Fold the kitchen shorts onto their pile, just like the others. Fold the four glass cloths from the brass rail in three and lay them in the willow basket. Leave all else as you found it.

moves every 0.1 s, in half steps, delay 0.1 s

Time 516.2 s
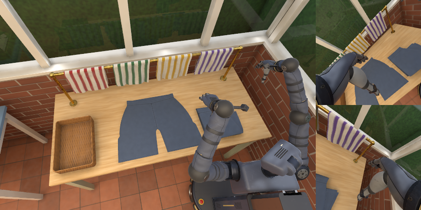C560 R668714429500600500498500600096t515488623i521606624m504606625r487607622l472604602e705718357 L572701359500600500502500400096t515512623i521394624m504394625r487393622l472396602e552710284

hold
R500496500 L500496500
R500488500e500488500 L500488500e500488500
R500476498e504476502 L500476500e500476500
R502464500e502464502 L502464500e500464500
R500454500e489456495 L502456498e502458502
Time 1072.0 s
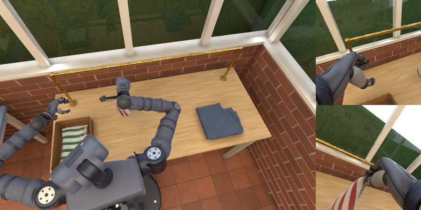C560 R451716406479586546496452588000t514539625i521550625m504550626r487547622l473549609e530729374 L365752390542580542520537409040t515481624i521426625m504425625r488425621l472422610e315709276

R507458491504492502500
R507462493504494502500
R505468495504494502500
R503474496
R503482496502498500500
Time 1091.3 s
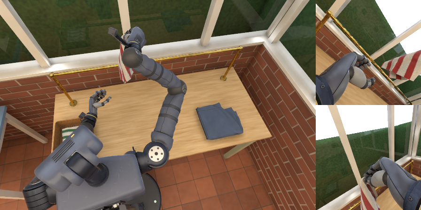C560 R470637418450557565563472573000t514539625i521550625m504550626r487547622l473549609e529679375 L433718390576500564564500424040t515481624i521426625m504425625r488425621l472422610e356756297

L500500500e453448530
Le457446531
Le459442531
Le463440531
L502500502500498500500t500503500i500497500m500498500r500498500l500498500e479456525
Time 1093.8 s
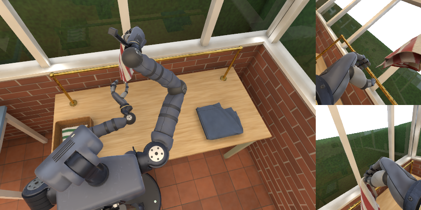C560 R470637418450557565563472573000t514539625i521550625m504550626r487547622l473549609e529679375 L453722414520486597595526484045t515483624i521423625m504423625r487423621l472421610e397741329

hold
hold
L500494504t500495500i500505500m500505500r500505500l500504500
L501490508
L499482512t500495500i500505500m500505500r500505500
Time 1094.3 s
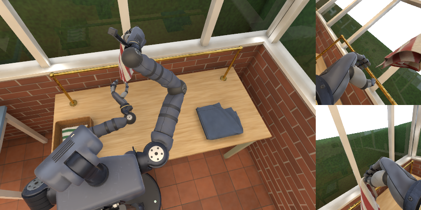C560 R470637418450557565562472573000t514539625i521550625m504550626r487547622l473549609e529679375 L452721414520486597595525484040t515481624i521425625m504426625r487425621l472423610e397740329

L500476514t501500500i500501500m500501500r500504500l501505500
L502470518t501495499i500503499m500502499e502472518
L501468522t500498500i500502500m500502500l500502500e501462524
L500470520t500496500i500502500l500501500e500466520
L500476516t500491498i500505499m500503499
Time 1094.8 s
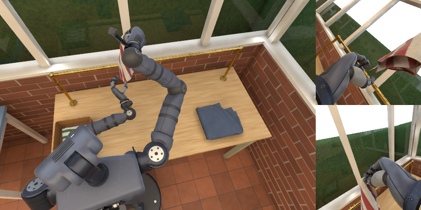C560 R470637418450557565563472573000t514539625i521550625m504550626r487547622l473549609e529679375 L452713420520486597595525484030t515476624i521430625m504430625r488430621l472428610e398733334

L501480512t500498500i500501500m500501500
L499486508t500502500
L498492504i500498501m500499501
Lt500503501
hold
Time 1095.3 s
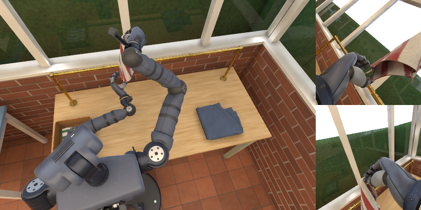C560 R470637418450557565563472573000t514539625i521550625m504550626r487547622l473549609e529679375 L453710422520486597595525484029t515475624i521431625m504431625r488430621l473428610e398732335

hold
hold
hold
hold
hold
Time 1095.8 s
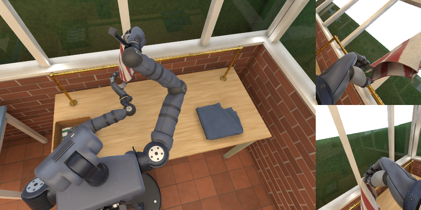C560 R470637418450557565563472573000t514539625i521550625m504550626r487547622l473549609e529679375 L453710422520486597595525484029t515475625i521431625m504431626r488430621l473428610e398732335

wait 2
Lt500494500i500505500m500505500r500505500l500505500
hold
Lt500494500i500506500m500506500r500505500l500505500
Lt500495500i500506500m500506500r500505500l500506500
Lt500495500i500506500m500506500r500505500l500506500
